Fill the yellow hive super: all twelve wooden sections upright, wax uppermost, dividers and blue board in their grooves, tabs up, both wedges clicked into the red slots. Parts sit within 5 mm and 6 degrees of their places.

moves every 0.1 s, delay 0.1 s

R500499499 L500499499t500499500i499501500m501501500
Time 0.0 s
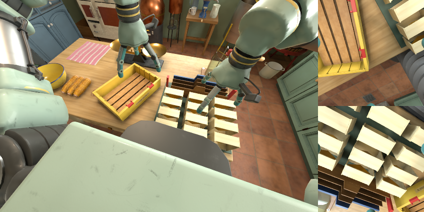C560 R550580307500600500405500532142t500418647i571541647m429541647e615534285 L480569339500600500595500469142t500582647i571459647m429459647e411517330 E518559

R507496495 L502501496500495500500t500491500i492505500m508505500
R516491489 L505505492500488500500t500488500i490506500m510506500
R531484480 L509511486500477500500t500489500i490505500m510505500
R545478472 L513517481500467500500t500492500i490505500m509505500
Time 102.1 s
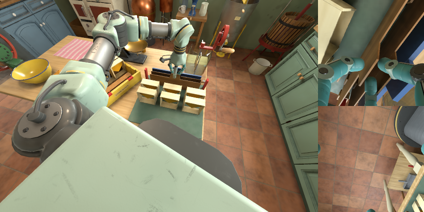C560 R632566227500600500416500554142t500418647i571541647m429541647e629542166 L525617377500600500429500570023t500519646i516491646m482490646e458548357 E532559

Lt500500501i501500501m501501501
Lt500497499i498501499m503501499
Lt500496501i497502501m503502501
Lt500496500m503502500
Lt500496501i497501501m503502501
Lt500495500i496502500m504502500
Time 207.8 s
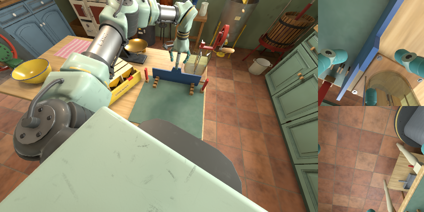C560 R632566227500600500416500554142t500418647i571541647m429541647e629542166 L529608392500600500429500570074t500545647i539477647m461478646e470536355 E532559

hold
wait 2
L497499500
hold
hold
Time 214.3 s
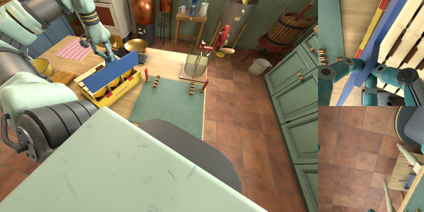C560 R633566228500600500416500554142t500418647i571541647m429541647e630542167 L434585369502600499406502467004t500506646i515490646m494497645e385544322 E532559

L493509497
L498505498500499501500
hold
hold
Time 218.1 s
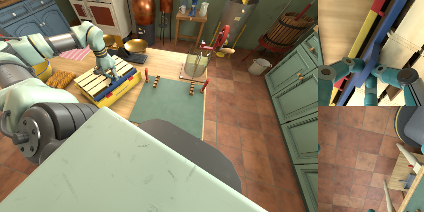C560 R633566228500600500416500554142t500418647i571541647m429541647e629542167 L431617370503600498406502467004t500506646i515490646m494497645e382551319 E532559

Lt500489494i485510492m513507492
Lt500496498i495503498m505503498
Lt500501500i501500500m499500500
Lt500502500i502499500m498499500
Lt500503500i502499500m497498500
Lt500504500i503498500m497498500
Lt500517500i510495499m489493500
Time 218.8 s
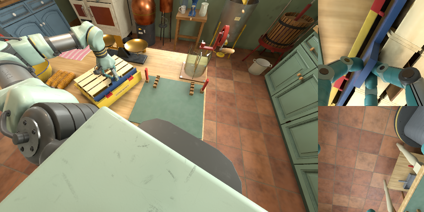C560 R633566228500600500416500554142t500418647i571541647m429541647e629542167 L431617370503600498406502467010t500508646i518489647m491495646e382551319 E532559

Lt500527499i516491499m482489500
Lt500534498i521489500m477486501
Lt500537496i519490500m478488501
L500499499t500516500i511494500m485492500
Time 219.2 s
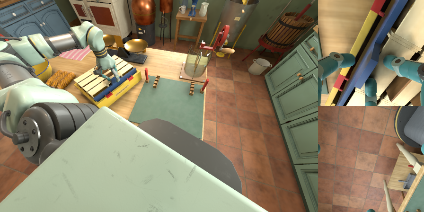C560 R633566228500600500416500554142t500418647i571541647m429541647e629542167 L431617370503600498406502467058t500540645i535479647m473484646e382551319 E532559

Lt500501502i503499500m488493500
Lt500492503i498501500m491495500
Li497502500m493496500
L499497499
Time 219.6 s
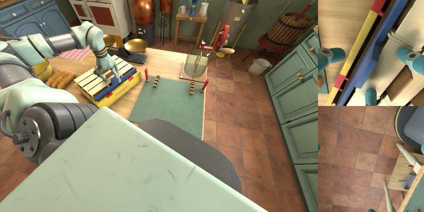C560 R633566228500600500416500554142t500418647i571541647m429541647e629542167 L431617370503600498406502467077t500547646i541477647m460477646e382551319 E532559

L499491499t500496500i494503500m506503500
L500484500500501500500t500490499i488507498m516509498
L504478501500506500500t500486497i483510496m521512496
L508477503500512500500t500503500i504498500m497498500
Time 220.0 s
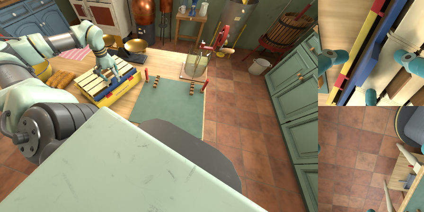C560 R633566228500600500416500554142t500418647i571541647m429541647e630542167 L431615370503600498406502467060t500540646i532481646m468481645e382551319 E532559

L512480504500519500500m490494502
L514485506500523500500
L515490506500525500500
L516494507501526500500
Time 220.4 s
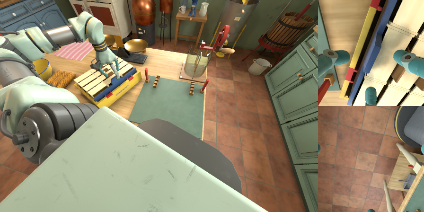C560 R633566228500600500416500554142t500418647i571541647m429541647e629542167 L434609372502600498401502485072t500544646i538478646m462478647e385547323 E532559

L516496507501526499500
L516497507501527499500
L516498507500527499500
L516498507501527500500e514492515
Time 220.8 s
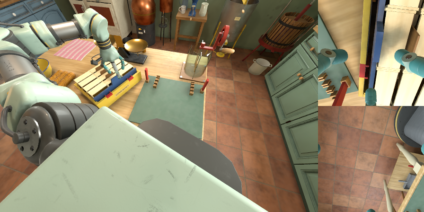C560 R633566228500600500416500554142t500418647i571541647m429541647e629542166 L439608374502600498401503513073t500545646i538478646m461477647e388544327 E532559

L517499507501527500500e515495516
L517499506501526500500e514495514
L517499506500526500500
L516499507500526499500
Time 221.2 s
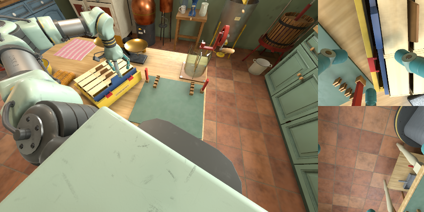C560 R633566228500600500416500554142t500418647i571541647m429541647e629542166 L444608376501600498408502540073t500545646i538478646m461477647e392542331 E532559

L516499507501527499500
L516498507501527499500
L516498507501527500500
L516498507501526500500
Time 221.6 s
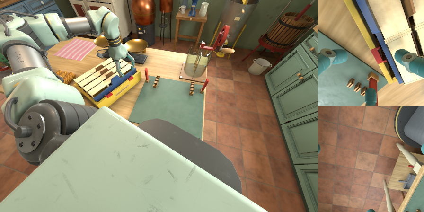C560 R633566228500600500416500554142t500418647i571541647m429541647e629542166 L449608379501600498423503563073t500545646i538478646m461477647e396541334 E532559

L517499507501526500500
L517499506501526500500
L517499507500527500500
L516499507500527500500
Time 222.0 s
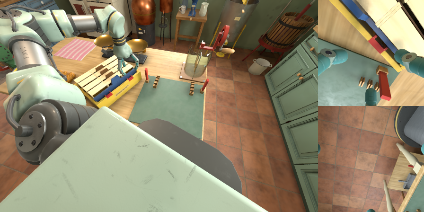C560 R633566228500600500416500554142t500418647i571541647m429541647e629542166 L455608381500600498443502582073t500545646i538478646m461477647e401539338 E532559

L516499507500527499500e519490512
L516499506501527499500e518490511
L516498507501526499500e517492510
L516498506501526500500
